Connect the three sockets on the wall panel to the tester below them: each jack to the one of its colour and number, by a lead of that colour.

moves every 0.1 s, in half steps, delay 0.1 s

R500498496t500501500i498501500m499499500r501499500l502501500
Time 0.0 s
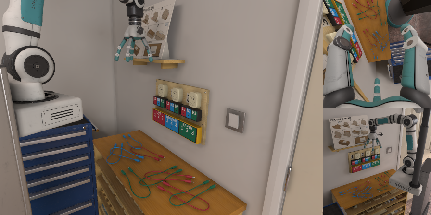C515 R468507501500600500417500556158t500410647i585472647m553573647r447573647l415472647e405424423

Rt500506500i493502501m496494501r504494501l507502501
Rt500528507i479507506m487482506r513482506l521507506
Rt500535507i479507505m487482505r513482505l521507505
Rt500531504i478507504m487482504r513482504l522507504
Rt500517499i478507501m487482501r513482501l522507501
Rt500510498i480507500m487483500r513482500l520507500
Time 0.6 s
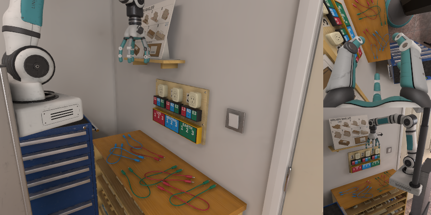C515 R468507501500600500417500556109t500445654i563480652m539554652r461554652l437480652e405424423

Rt500509497i484505498m490486498r513482498l516505498
Rt500512495i489504498m493490498r513482497l511504498
Rt500510495i492503497m495493497r513483495l508503497
Rt500506497i493502497m495494497r512483494l507502497
Ri494502497m496495497r512484492l506502497
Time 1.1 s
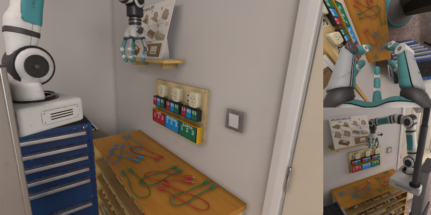C515 R468507501500600500417500556058t500463648i539487650m524534650r481527650l461487650e405424423

Rr511484491
Ri498501498m499498498r511485489l502501498
Ri499500499r510486488l501500499
Rr510487487
R500498494r509488486
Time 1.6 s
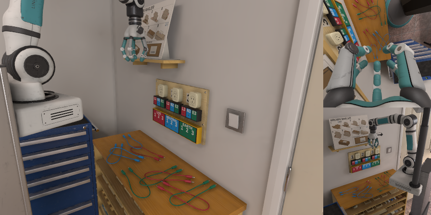C515 R468507501500600500417500556033t500465647i533489647m520528646r498503635l467489647e405424423

Rr508489485
Rr507490484
R502498496r506491483
Rr505493485
Rt500513500i491503501m495493501r502497490l509503501
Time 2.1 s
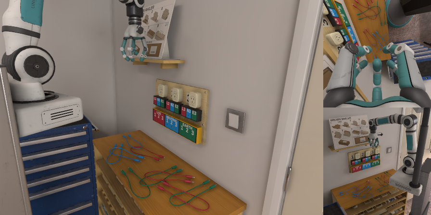C515 R468507500500600500417500555042t500465647i533489647m520528646r510486612l467489647e405424423

Rt500517500r501499491
Ri491503501m495493501r500500492l509503501
Ri490503499m494492501r500500492l510503500
Rm494491500r500500494l510503499
Rm495493499
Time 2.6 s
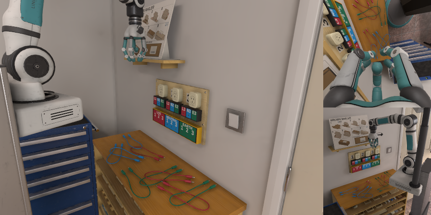C515 R468507500500600500417500556027t500481647i523493648m515520648r512483597l477492648e405424423

hold
hold
hold
hold
R500506498498498498500
R500516500494496496500
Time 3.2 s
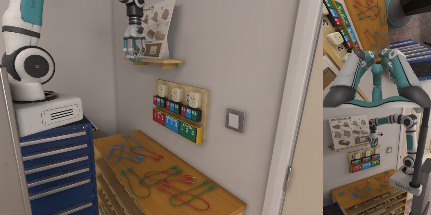C515 R468507500500600500417500556021t500482647i518494647m510514647r512483594l485495647e405424423

R502532504488494495500
R502546508484492493500
R505564512477488489500
R505582514471486488500
R505600518467482484500
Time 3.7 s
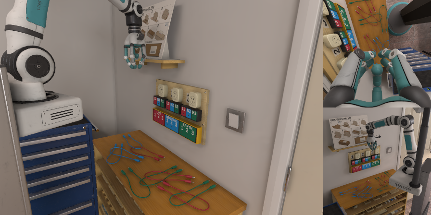C515 R469517502507599486413513549021t500482647i518494647m510514647r512483594l485495647e409425431

R507612520465476482500
R509620521465474480500
R511622523467476480500
R513622523471476484500
R517622523475478486500
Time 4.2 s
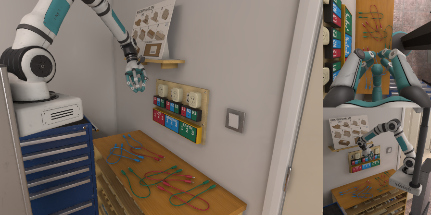C515 R472548508528587459411539521021t500482647i518494647m510514647r512483594l485495647e417438457

R521622523481480485500
R524620525483482487500
R528618526487484491500
R532618526492488493500
R536616528496492492500
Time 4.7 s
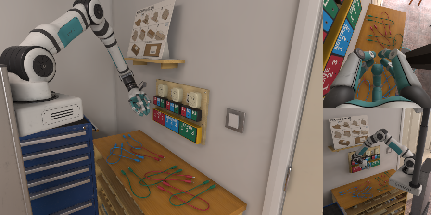C515 R478582516546573449414552496021t500482647i518494647m510514647r512483594l485495647e423463481

R536614530499494492500
R536612528501494492500
R534608526503494492500
R529598520504496494500
R523586513504496496500
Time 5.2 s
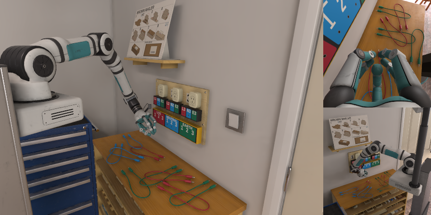C515 R487614524555567450419558489021t500482647i518494647m510514647r512483594l485495647e428494493

R514572507
R508558503504500498500
R504542502
R502530498
R502518498502498500500
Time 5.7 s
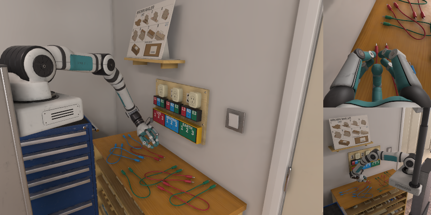C515 R491633527557567452421560489021t500482647i518494647m510514647r512483594l485495647e429515494

R502508498
hold
hold
hold
R507504490
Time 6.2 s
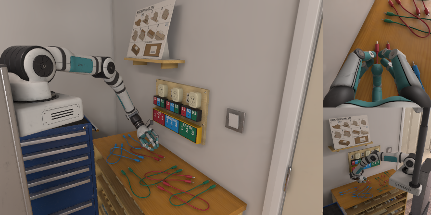C515 R491636527558567453421560489021t500482647i518494647m510514647r512483594l485495647e429517494

R517510483500498498500
R525516476498498498500
R527520476498498498500
R521524481498498498500
R509526487500498498500
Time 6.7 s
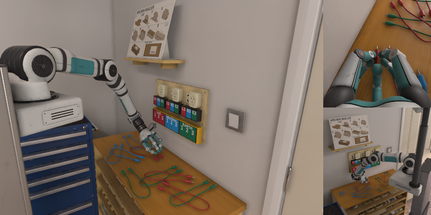C515 R496640523559566453422561487021t500482647i518494647m510514647r512483594l485495647e432520492

R504522494
R500518498
hold
R500504496m497502500
Rm495504500l496504501
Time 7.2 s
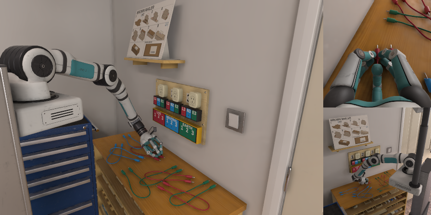C515 R497645522560565453423562486021t500482647i518494647m511511646r512483594l486493646e432526491

Rm493506500l494506501
Rm488496498l507509499
Rm485488488l516509489
Rm485488488
Rm487487487
Rm487488487
Rm487488487l511507492
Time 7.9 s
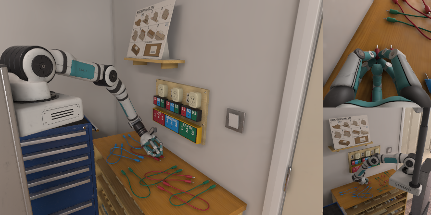C515 R497645522560565453422562486015t500482647i518494647m505506643r512483594l492496643e432527491

Rl511508492
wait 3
R500496498
R500492498
R500490498
R500488496
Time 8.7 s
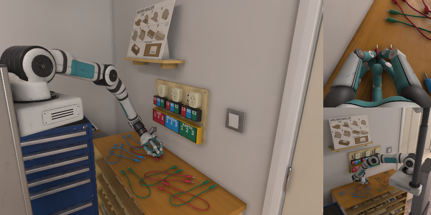C515 R497645522560565453422562486015t500482647i518494647m504506643r512483594l491495643e432526491

R500482496
R502476498
R502472498
R500474496
R500482496
